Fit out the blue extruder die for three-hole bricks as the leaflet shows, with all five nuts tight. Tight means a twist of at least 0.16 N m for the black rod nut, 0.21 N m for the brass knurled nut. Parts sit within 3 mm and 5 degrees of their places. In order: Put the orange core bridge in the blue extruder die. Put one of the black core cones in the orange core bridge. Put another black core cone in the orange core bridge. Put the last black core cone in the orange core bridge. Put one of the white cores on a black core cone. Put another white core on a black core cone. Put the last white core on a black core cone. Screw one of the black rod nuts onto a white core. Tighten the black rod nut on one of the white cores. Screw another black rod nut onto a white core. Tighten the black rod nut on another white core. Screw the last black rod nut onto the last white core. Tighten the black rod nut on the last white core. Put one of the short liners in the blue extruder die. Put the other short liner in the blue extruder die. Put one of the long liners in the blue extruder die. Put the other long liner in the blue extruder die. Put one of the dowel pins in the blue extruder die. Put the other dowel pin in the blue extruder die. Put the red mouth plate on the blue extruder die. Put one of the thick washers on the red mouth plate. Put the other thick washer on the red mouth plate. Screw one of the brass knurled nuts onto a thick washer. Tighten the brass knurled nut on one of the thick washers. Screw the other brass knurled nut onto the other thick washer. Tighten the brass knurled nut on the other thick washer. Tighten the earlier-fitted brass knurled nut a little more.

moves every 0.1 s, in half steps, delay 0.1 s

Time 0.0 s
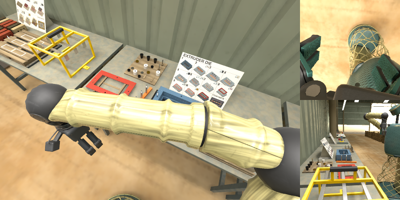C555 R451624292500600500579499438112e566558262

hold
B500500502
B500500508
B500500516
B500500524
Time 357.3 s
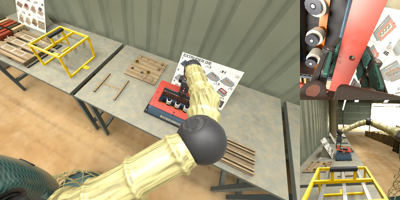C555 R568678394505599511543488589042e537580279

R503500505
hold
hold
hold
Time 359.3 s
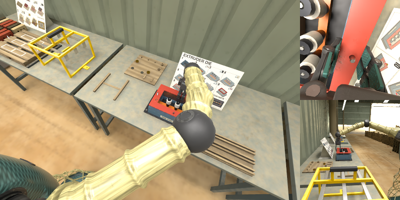C555 R568688395500600501544499590042e536587287

R498510498498500500514
hold
hold
hold
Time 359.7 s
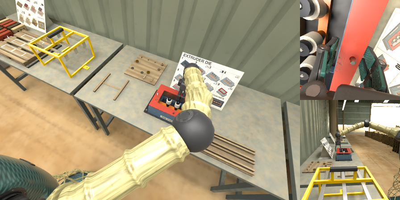C555 R568690395500600500544500590057e536588287

R498490498
R497472497
R498448500
R498426500
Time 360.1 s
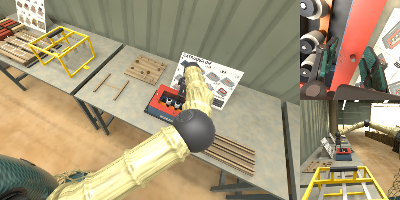C555 R568685394500600500544500590057e536585286

R498410500
R498400500e494464482
R498398502e493466484
R500398500e488464487
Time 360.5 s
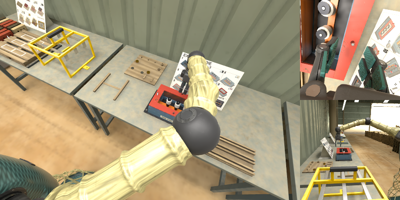C555 R568664394500600500544500590057e534577282

R498398500e486464491
R496400501e485468493
R498410502
R498426500
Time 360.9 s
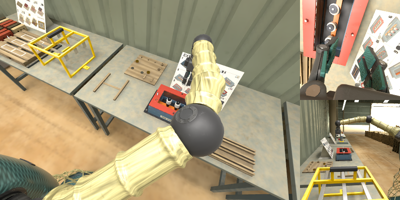C555 R568643394500600500543500590057e531570281

R500446500
R500462500
R498480500
hold
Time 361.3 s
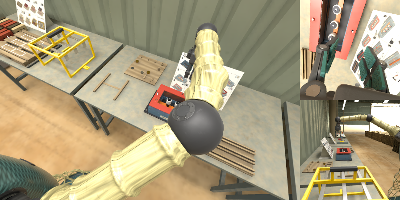C555 R568635394500600500544500590057e529567281

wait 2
R498498502
hold
B507500504
B520500510
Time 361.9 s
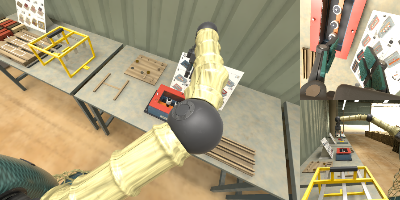C555 R568635395500600500543500590057e529567283

B534500516
B544501522
R499504506 B550501526
B553501525
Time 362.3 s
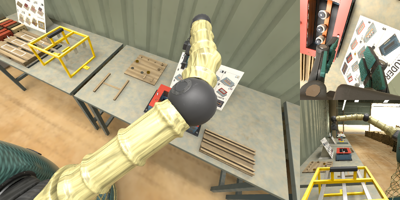C555 R562635421500600500538500593057e531566310

B551501525
B544501523
B534501517
R499496494 B520500509
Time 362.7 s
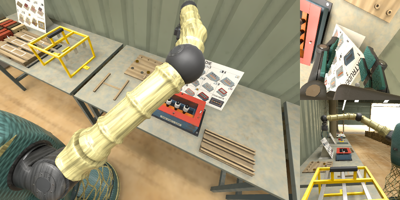C555 R555635451500600500532500595057e531566333

hold
hold
hold
hold
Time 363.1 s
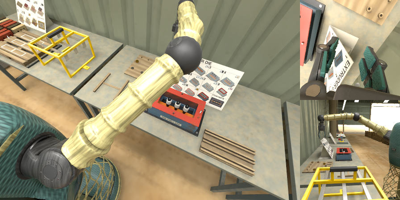C555 R554634457500600500531500595057e532566340

hold
hold
hold
hold
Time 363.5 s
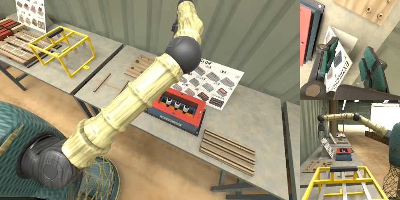C555 R554635458500600500531500595057e531566340

hold
hold
R481512504500504500500
R459528512500508500497
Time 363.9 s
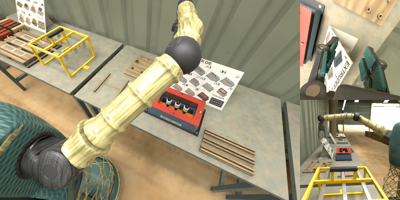C555 R553635458500600500531500595057e531566340

R437546519500510500500
R422556522500512500497
R415562523500514500500
R413564525500516500500e479506530
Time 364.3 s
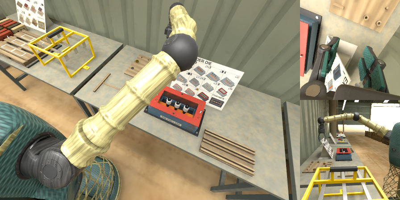C555 R539646462500600500539500592053e527566345

R413564525500516500500e479510532
R413564525500514500497e474510537
R413564526502514500500
R413564526502516500500
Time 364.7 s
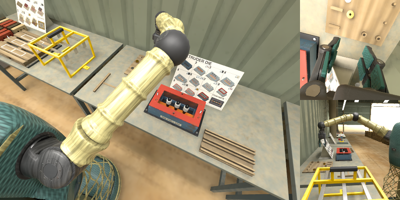C555 R521660467500600499549500587050e521568354

R411566524502516502500
R413564525502514500500
R413566525500514500500e461520549
R413566525500516500496e461524549
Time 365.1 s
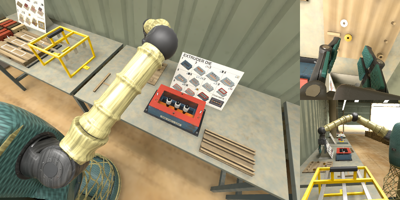C555 R505672472500600500558500582050e515570361

R415564525502516500500
R415562525502514500497
R422556522500512500500
R435548519500512500500
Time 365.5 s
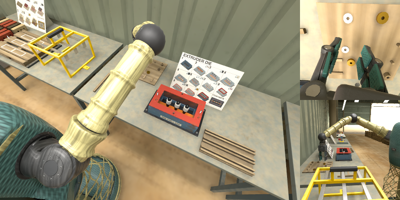C555 R484688478500600500567500574045e502576375

R452538514502510500500
R467524509502506502500
R483512503
R494502501
